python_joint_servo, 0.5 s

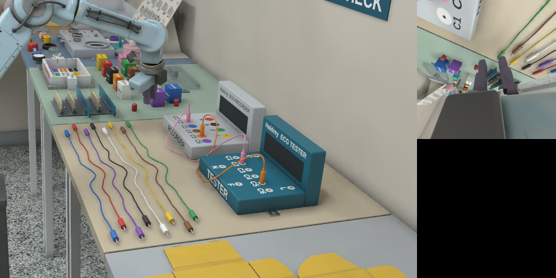R joints 47 42 -38 75 21 75 30, 334 -571 113, 26 -12 -96, -57 78 -26, 19. Torso joints 397. Base. Camera -1291 -114 659, 87 -34 -37, -34 -94 8
arm.servo_j([0.820, 0.735, -0.659, 1.315, 0.368, 1.306, 0.525])
arm.gripper.move(0.019)
torso.move(0.397)
base.move(0.000, 0.000, 0.000)

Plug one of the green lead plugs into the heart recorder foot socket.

arm.servo_j([0.906, 0.710, -0.568, 1.466, 0.617, 1.334, 0.542])
